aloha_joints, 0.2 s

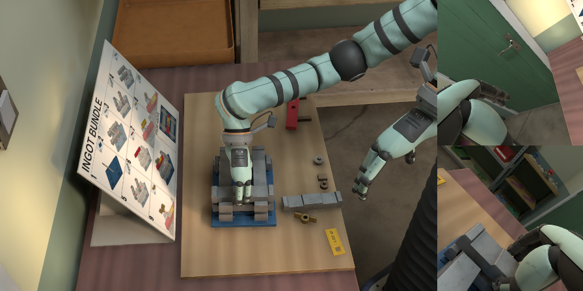R joints 29 32 -1 68 90 -90 -34, 527 -318 93, 3 2 -100, 55 83 3, 25, tips 12 20 104, 17 58 105, 3 58 105. L joints 120 35 -94 100 105 -85 118, 469 -36 403, 0 0 -100, -100 0 0, 81, tips 13 10 103, 18 -89 104, 3 -90 105. Torso joints 352. Base. Camera 885 228 962, -33 -59 -74, -84 54 -5
[2.091, 0.609, -1.639, 1.737, 1.840, -1.483, 2.058, 1.00, 0.013, 0.010, 0.103, 0.018, -0.089, 0.104, 0.003, -0.090, 0.105, 0.506, 0.555, -0.020, 1.191, 1.575, -1.574, -0.597, 0.31, 0.012, 0.020, 0.104, 0.017, 0.058, 0.105, 0.003, 0.058, 0.105, 0.352, 0.000, 0.000, 0.000]

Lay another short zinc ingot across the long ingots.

[2.091, 0.609, -1.639, 1.738, 1.839, -1.483, 2.059, 1.00, 0.013, 0.010, 0.103, 0.018, -0.089, 0.104, 0.003, -0.090, 0.105, 0.504, 0.555, -0.020, 1.195, 1.574, -1.572, -0.597, 0.12, 0.014, 0.036, 0.100, 0.017, 0.048, 0.103, 0.003, 0.052, 0.103, 0.352, 0.000, 0.000, 0.000]
